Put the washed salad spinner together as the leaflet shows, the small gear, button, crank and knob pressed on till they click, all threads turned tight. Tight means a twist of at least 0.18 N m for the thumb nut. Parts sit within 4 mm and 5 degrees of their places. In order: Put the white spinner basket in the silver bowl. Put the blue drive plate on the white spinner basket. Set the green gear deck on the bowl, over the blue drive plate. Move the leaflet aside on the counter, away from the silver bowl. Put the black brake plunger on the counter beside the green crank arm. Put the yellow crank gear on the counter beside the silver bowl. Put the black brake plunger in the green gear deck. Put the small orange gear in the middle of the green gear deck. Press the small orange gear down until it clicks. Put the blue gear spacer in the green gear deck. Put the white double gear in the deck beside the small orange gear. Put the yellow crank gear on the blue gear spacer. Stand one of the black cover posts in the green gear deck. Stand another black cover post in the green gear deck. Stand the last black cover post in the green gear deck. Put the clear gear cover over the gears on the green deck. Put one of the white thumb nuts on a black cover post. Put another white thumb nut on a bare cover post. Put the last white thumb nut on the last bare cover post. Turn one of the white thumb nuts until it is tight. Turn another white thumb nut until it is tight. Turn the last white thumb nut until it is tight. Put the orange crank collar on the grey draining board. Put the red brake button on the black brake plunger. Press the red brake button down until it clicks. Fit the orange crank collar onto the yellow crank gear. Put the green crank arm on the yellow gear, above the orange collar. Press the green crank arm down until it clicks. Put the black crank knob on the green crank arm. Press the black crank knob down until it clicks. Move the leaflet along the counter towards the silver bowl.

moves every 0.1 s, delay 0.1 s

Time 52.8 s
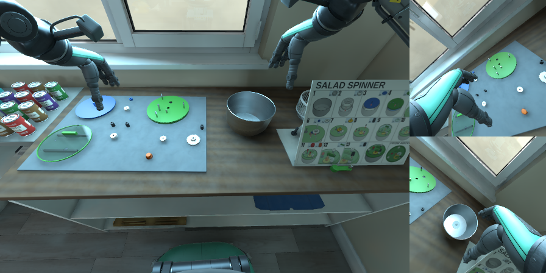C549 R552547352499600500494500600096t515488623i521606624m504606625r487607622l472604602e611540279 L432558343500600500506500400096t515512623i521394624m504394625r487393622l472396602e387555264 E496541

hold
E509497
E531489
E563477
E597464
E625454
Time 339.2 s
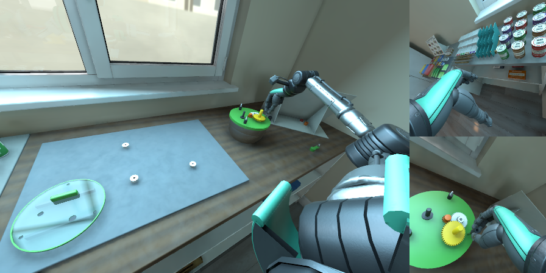C537 R589571418500600505497495600005t515536624i524557625m507555625r490543556l478542551e601539309 L369559214499600500595501469096t515512623i521394624m504394625r487393622l472396602e411574153 E458529

hold
hold
hold
hold
hold
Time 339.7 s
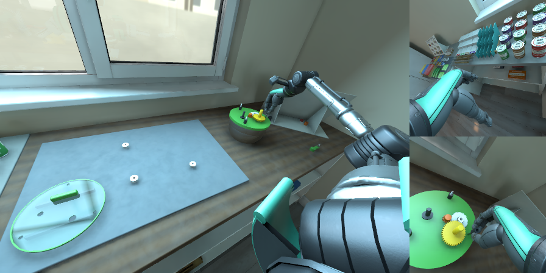C537 R589571418500600505497495600005t515536624i524557625m507555625r490543556l478542551e601539309 L369559214499600500595501469096t515512623i521394624m504394625r487393622l472396602e411574153 E458529

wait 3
R499505500
R499510499
R499513499
R499514500
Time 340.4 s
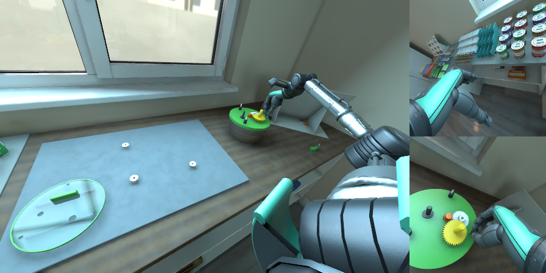C537 R589574418500600505497495600005t515536624i524557625m507556625r490543556l478542551e601540308 L369559214499600500595501469096t515512623i521394624m504394625r487393622l472396602e411574153 E458529

R499514500
R500516500t502510497i498494498m499496498
R500514500t501503499i499498499m500498499
R501510500t500499500i500501500m500499500
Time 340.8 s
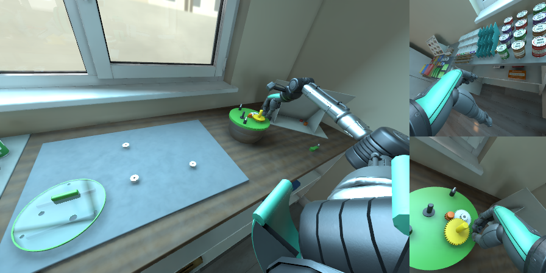C537 R588577419500600506497494600005t515536624i523556625m506556625r490543556l478542551e601540309 L369560214499600500595501469096t515512623i521394624m504394625r487393622l472396602e411574153 E458529

Rt500498500i501502500m501501500
Rt500497500i501503500m500503500
Rt500492500i500508500m500510500r500498503l500499501
Rt500493501i500509501m500510501r500497504l500498505
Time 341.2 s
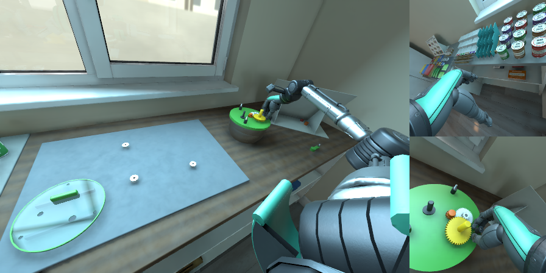C537 R589579418500600505497495600009t515533624i524558625m507558625r490543556l478542551e601540307 L369559214499600500595501469096t515512623i521394624m504394625r487393622l472396602e411574153 E458529

Rr500498506l500499504
Rm500503500l500499503
Rr500500503l500500502
Rr500500502
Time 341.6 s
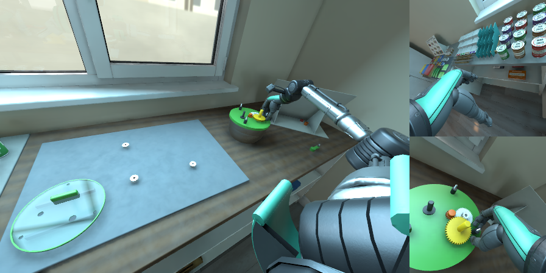C537 R589579418500600505497495600024t515527625i524566626m507566625r490540562l478540556e601540308 L369559214499600500595501469096t515512623i521394624m504394625r487393622l472396602e411574153 E458529

Rr500500502l501500502
Rr500500502
Rr500500502l500500502
Rr500500502l500500502
E502501
E513510
Rl501499500 E528522
E535528
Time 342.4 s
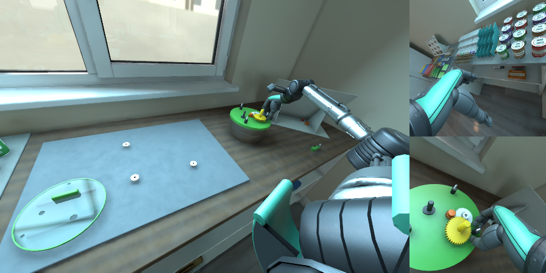C537 R591579417500600505498495600024t515527625i524566626m507566625r490540566l478540559e602540307 L369559216499600500595501468096t515512623i521394624m504394625r487393622l472396602e410574154 E458529

E527522
hold
hold
hold
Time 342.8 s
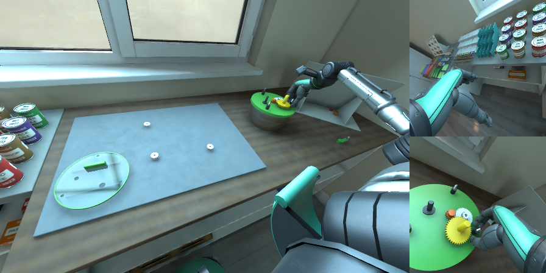C544 R612577406501600505509495599024t515527625i524566626m507566625r490540566l479539559e610538295 L368557232499600500590501457096t515512623i521394624m504394625r487393622l472396602e402572166 E465535

hold
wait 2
R500491500t500501500i500499500m500499500
R499482500
R496472499
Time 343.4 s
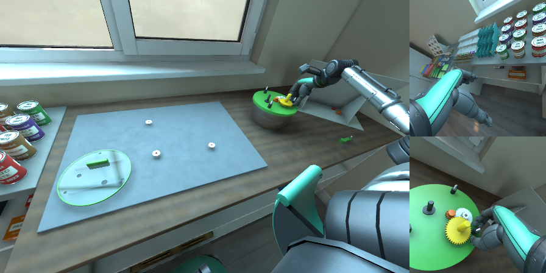C544 R613575406501600505510495599024t515527625i524566626m507566625r490540566l479539559e611538295 L368557233499600500590501457096t515512623i521394624m504394625r487393622l472396602e402572166 E465535

R492467496
R481467491500499500500
R471472487500498500500
R460479482500497500500
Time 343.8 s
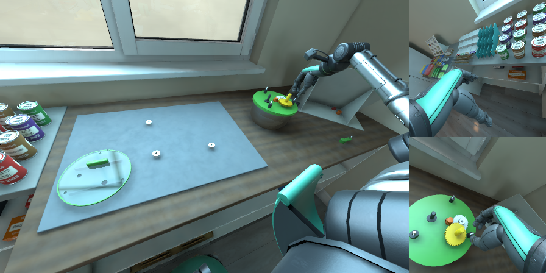C544 R609563404501600505510495599023t515528625i524565626m507566625r490540566l479539559e611537295 L368557233499600500590501457096t515512623i521394624m504394625r487393622l472396602e402572166 E465535

R453486479499497500500
R449493477499497500500
R448498477499497500500e502506494
R448502476499497501500e501506497
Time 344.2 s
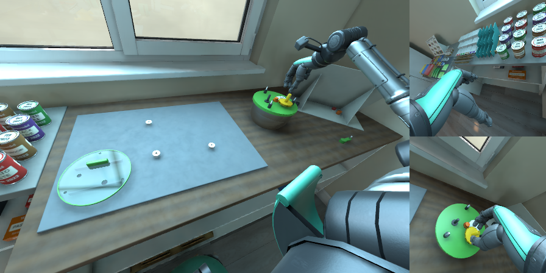C544 R591557396501600505506495600023t515528625i524565626m507566625r490540566l479539559e612538292 L368557233499600500590501457096t515512623i521394624m504394625r487393622l472396602e402572166 E465535

R448504476499497501500
R448507477499496500500
R448509477499496500500
R448509477499496501500
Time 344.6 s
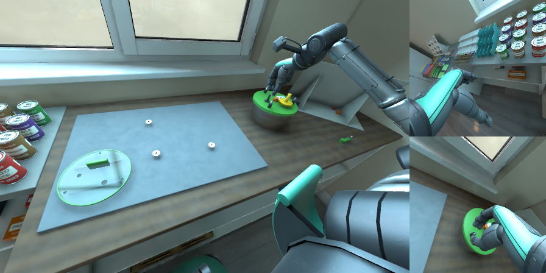C544 R569558386501600505501495600023t515528625i524565626m507566625r490540566l479539559e613539291 L368557233499600500590501457096t515512623i521394624m504394625r487393622l472396602e402572166 E465535

R448509477500496501500
R449509477500496501500
R449509476499495500500
R449509477499495500500
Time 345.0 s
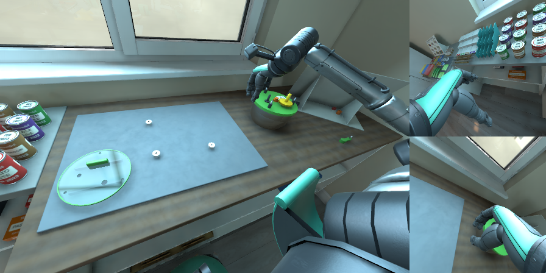C544 R548562376500600505496495600023t515528625i524565626m507566625r490540566l479539559e611537294 L368557233499600500590501457096t515512623i521394624m504394625r487393622l472396602e402572166 E465535

R449509477500496501500
R449509477500496501500
R450509477500496500500
R449508477500495500500
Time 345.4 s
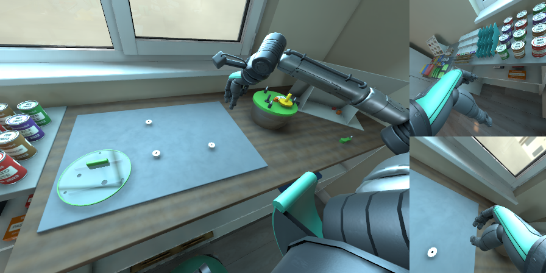C544 R527566366500600505490495599023t515528625i524565626m507566625r490540566l479539559e606532302 L368557233499600500590501457096t515512623i521394624m504394625r487393622l472396602e402572166 E465535

R449509477499495500500e473483527 Le500499500
R449509477499495500500e468480528
R450507478500496501500e464480527
R449509477500496501500
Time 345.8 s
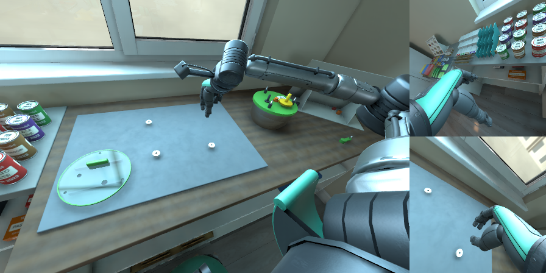C544 R506570357500600504483496598023t515528625i524565626m507566625r490540566l479539559e595526313 L368557233499600500590501457096t515512623i521394624m504394625r487393622l472396602e402572166 E465535

R449509477500496501500
R449509477500496500500
R450508477500496500500e451489519
R450509478500496500500e449490515
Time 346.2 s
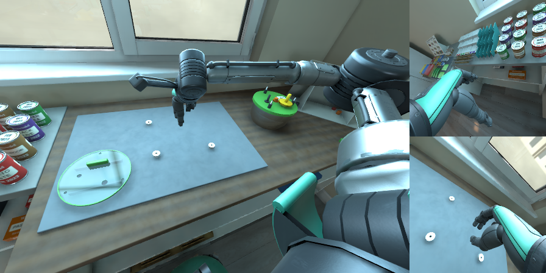C544 R484574347499600504478496597023t515528625i524565626m507566625r490540566l479539559e577520324 L368557233499600500590501457096t515512623i521394624m504394625r487393622l472396602e402572166 E465535

R449508478500496501500e447492511
R449508477500496501500e445495507
R449509476500497501500e446498504
R449509477500497501500e446500500
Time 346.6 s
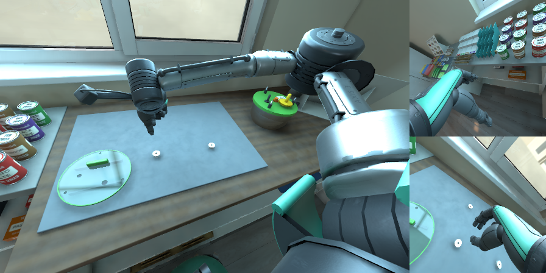C544 R463578337499600504472496596023t515528625i524565626m507566625r490540566l479539559e554517329 L368557233499600500590501457096t515512623i521394624m504394625r487393622l472396602e402572166 E465535

R450510477500497500500
R450508478501497501500
R453509479501498501500
R459509482500498501500e458506488
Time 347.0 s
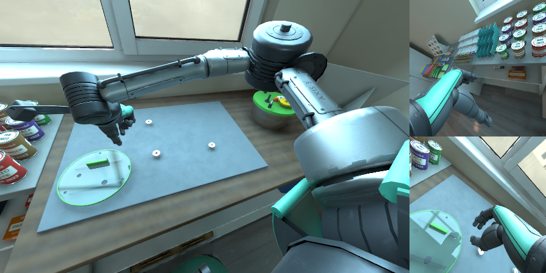C544 R442582327499600504468496595023t515528625i524565626m507566625r490540566l479539559e532517327 L368557233499600500590501457096t515512623i521394624m504394625r487393622l472396602e402572166 E465535

R467509485
R477510490
R485510494
R493506497
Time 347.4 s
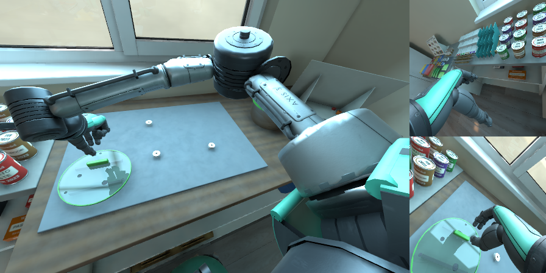C544 R428586321499600503467496594023t515528625i524565626m507566625r490540566l479539559e517521323 L368557233499600500590501457096t515512623i521394624m504394625r487393622l472396602e402572166 E465535

R498502499501499500500
hold
hold
hold
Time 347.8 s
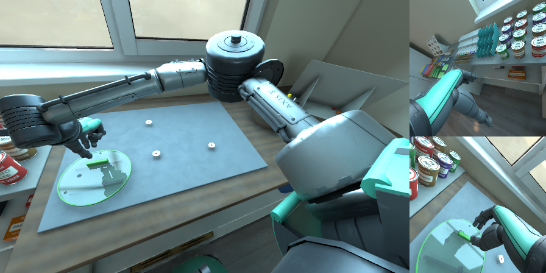C544 R426588320499600504466496594023t515528625i524565626m507566625r490540566l479539559e515522322 L368557233499600500590501457096t515512623i521394624m504394625r487393622l472396602e402572166 E465535

hold
hold
hold
R501500500
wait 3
R501506499500500501500
R502513498500500502500
